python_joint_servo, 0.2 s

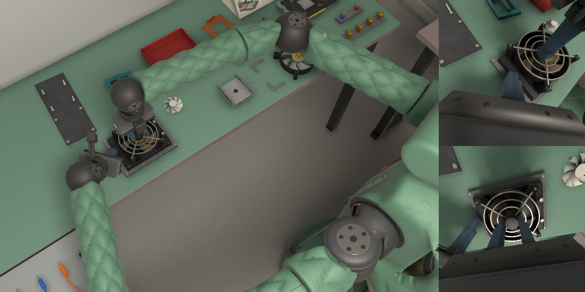R joints 97 -12 -88 67 96 -92 -94, 726 396 869, 0 0 -100, -11 -99 0, 28. L joints 81 82 -80 107 116 -54 139, 740 482 838, 39 -59 -70, -84 -54 -1, 0. Torso joints 444. Base. Camera 75 711 2127, 32 -33 -89, -68 -73 2
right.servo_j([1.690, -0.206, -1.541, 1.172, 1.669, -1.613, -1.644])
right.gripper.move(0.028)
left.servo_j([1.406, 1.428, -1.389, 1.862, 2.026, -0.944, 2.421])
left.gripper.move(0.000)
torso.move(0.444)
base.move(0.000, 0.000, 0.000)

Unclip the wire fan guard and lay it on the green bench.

right.servo_j([1.698, -0.200, -1.532, 1.179, 1.674, -1.624, -1.642])
right.gripper.move(0.000)
left.servo_j([1.396, 1.413, -1.397, 1.871, 2.016, -0.928, 2.432])
base.move(0.000, 0.000, 0.001)
